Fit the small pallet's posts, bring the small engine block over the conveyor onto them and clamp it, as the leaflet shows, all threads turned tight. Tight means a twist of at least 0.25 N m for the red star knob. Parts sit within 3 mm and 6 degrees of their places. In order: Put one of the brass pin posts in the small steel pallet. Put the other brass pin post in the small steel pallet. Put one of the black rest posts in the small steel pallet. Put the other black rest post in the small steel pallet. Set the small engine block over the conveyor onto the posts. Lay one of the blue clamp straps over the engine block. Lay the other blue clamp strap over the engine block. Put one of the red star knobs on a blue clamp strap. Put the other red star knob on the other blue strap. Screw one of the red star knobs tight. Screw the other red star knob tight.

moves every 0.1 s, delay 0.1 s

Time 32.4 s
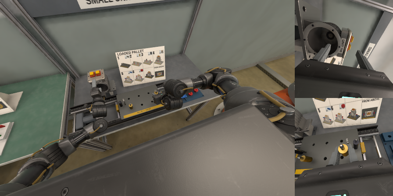C558 R514645350465562570590501544025e588592340 L413633362467500594500400500081e396626251

R492514495500497499500e445468522
R496508498500498499500e461477513
R498504500e478487507
R500502500e488492504
R500501500e493494503
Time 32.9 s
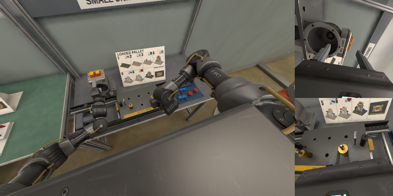C558 R509651348462563568587500548025e564579349 L414633362467500594500400499081e396626251

R500500499e497497502
Re499500501
Re500500501
Re500500501
Re501500501
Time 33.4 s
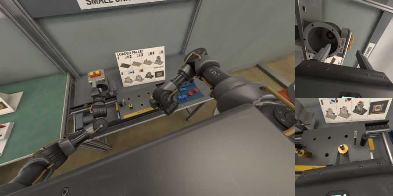C558 R509652348462563568588500548025e562578350 L413633362467499594500400499081e396626251

Re501501501
Re500501501
Re500501501
Re500500501
Re501500502
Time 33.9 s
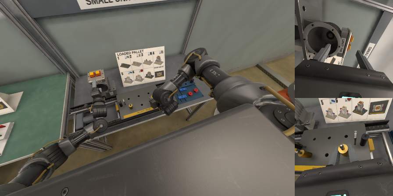C558 R509652348462563568588500548025e562578350 L413633362467499594500400500081e395626251

hold
R500503499
R500506498e479495502
R500509499e468491502
R500509500e467491501
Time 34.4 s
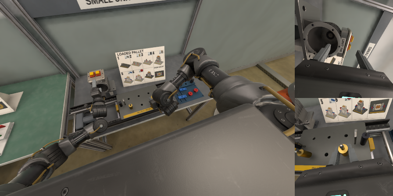C558 R509654347462563568588500548025e558577350 L413633362467499594500400500081e395626251

R500512500500500499500e468495499
R501512501e467496498
Re475498498
R501503499e490499499
Re499499501
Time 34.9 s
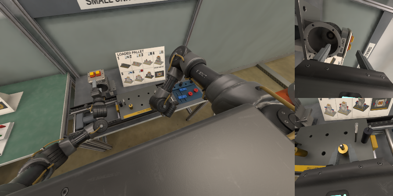C558 R509659348462563568587500549025e542574349 L414633362467500594500400500081e396626251

Re501500501
Re500500501
Re501500501
Re501500501
Re501500501
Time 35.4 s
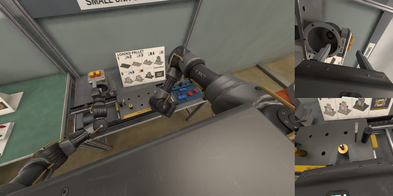C558 R509659348462563568587500549025e542574349 L413634362467500594500400500081e396627251

R501500499500500500516e501500501
Re501500501
Re501500501
Re501500501
Re500500501
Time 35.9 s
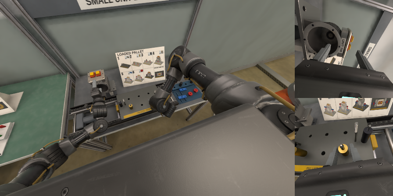C558 R509659348462563568587500549041e542574349 L413634362467499594500400500081e396627251

R500500500e500500501
R500497500e503498502
R500489500500499500500e512491505
R501478500e530485509
R503466501499499500500e559486510
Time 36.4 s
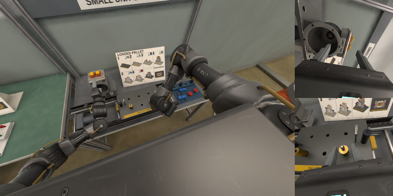C558 R509656348462563568587500549041e544572350 L413633362467499594500400499081e396626251

R508459506500501501503e582491506
R520460516501505502500e587490499
R533469525502509501505e576486492
R541482530501513500500e568487487
R544493532500516500500e565494479
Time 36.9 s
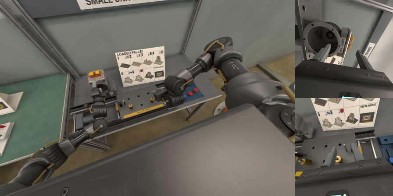C558 R518639356467562572591500541046e580566351 L413633362467499594500400499081e395626251

R546497533500517500500e561499477
R546498532500516500500e549505477
R547500532500515500500e539499479
R547503532500515500503e533493482
R546506532500514500500
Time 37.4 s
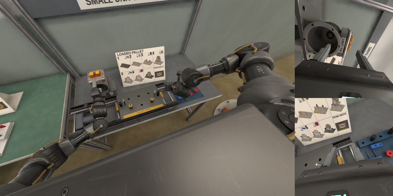C558 R542639373489562578599500514046e607565340 L413633362467499594500400500081e395626251

R545510531500513500500
R545518530500512500500
R543525527499510500500
R539533524499507500500
R533536522499505500500e505515493
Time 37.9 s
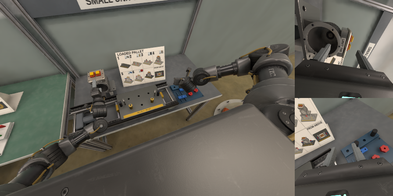C558 R565647388506563578600500493049e619563333 L413633362467499594500400499081e395626251

R528538519e502519494
R523534515e501520494
R517526510e500516496
R510517506501499500500
R504509504
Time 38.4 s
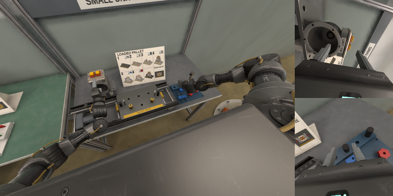C558 R577663396508563577599499490049e620571330 L413633362467500594500400500081e395626251

R501505502
hold
R500501500
hold
hold
R500506502
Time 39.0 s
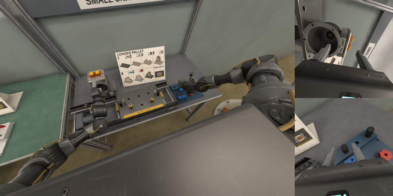C558 R578665397508563577600499490049e619573330 L413633362467499594500400499081e395626251

R500512505
R500517508
R500519510
R500518509
R500514506
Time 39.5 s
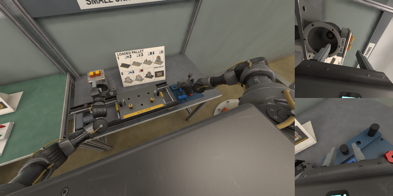C558 R578672401508563577600499490049e616576332 L413633362467500594500400500081e395626251

R500507503
hold
hold
R500499500500500500460
R500499500500500500460
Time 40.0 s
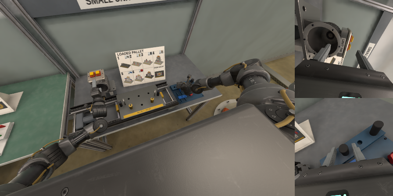C558 R578675402508563577600500490049e613579333 L413633362467499594500400499081e395626251

R500500500500500500460
R500500500500500500470
hold
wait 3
R500491500500499500500
R499480500
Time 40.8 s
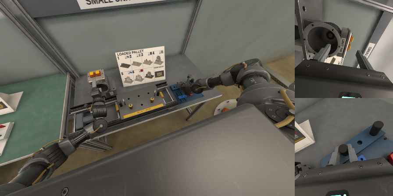C558 R578675402508563577600500490025e613579333 L413633362467499594500400499081e395626251

R494466499500497500500
R488457496501495500500e517474495
R482450493501492501500e519470493
R477449492501490501500
R469450491502488501500
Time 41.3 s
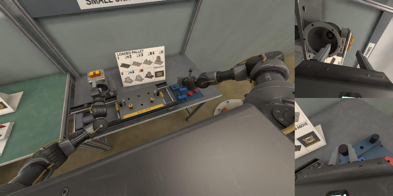C558 R573656400500563578600500499025e621569331 L413633362467499594500400499081e395626251

R462454489502486501500
R456461485502484500500
R451469482501482500500e499488503
R446479478500481500500e491492509
R444488476499481500500e485496513
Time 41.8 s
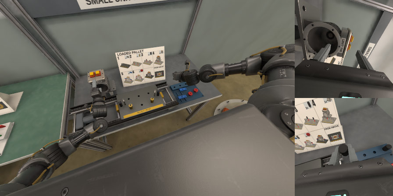C558 R552636392479561577597500526025e625560329 L413633362467499594500400499081e395626251

R443494475499480499500
R442496475499480499500
R443499474499480500500
R443499475499481500500e471502519
R443499475499481500500e468500520
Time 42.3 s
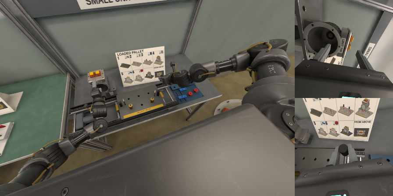C558 R523634380456562564582500557025e615560336 L413633362467499594500400500081e395626251

R442499475500481500500e465501520
R443499475500481500500
R444499475501482501500
R445501475501483501500
R445504475501484501500e459508514
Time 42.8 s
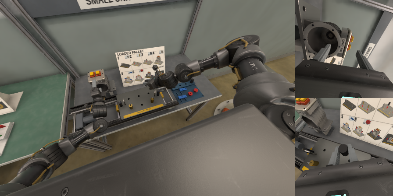C558 R495634367437562547560500580025e598561346 L413633362467500594500400500081e396626251

R447510475500485501500e456510512
R450518476500486500500
R456527478500488499500
R464531483500491499500
R475528488499495500500
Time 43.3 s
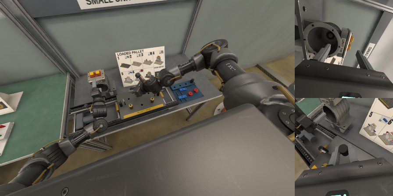C558 R469643356428562531539499592025e577568351 L413633362467500594500400500081e396626251

R484520492499497500500
R492512496
R496507497
hold
R500501499
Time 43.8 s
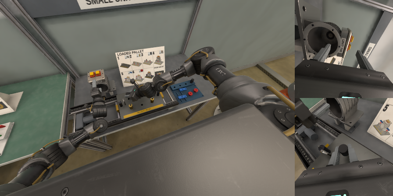C558 R463651352427563527535500594025e568576350 L413633362467500594500400500081e395626251

hold
hold
R500499500
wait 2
R500503500
R500508501
R500510500
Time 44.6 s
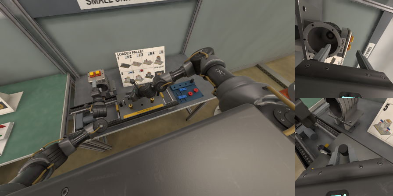C558 R463652352427563527535500594025e568577350 L413633362467499594500400499081e395626251

R500510500e496504499
R500511500501499500500
R500511500
R502509500
hold
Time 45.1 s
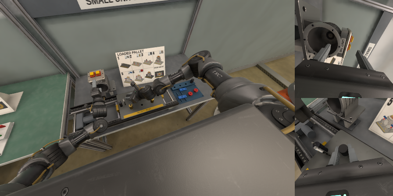C558 R462658353427562527534500594025e567580349 L413633362467499594500400499081e396626251

hold
hold
R501500500500501499516
hold
hold
hold
